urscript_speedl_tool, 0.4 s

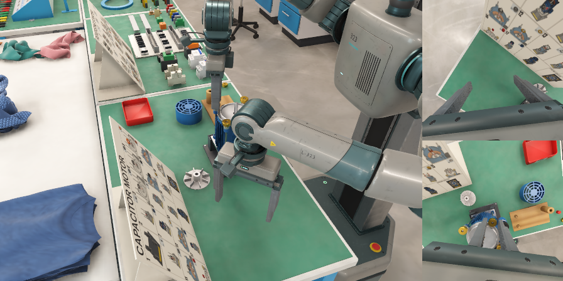R 18 598 864, 0 100 0, 11 0 99, 32. L 82 671 530, -1 100 0, -89 -1 45, 122. Base. Camera 1621, 0 66 75, 100 0 0

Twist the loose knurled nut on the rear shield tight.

speedl(in_tool([0.000, 0.000, 0.001, 0.00, 0.00, -2.24]), a=5) # right
rq_move(192) # right
speedl(in_tool([0.000, 0.000, 0.000, 0.00, 0.00, 0.00]), a=5) # left
rq_move(13) # left
set_base([0.000, 0.000, 0.000])
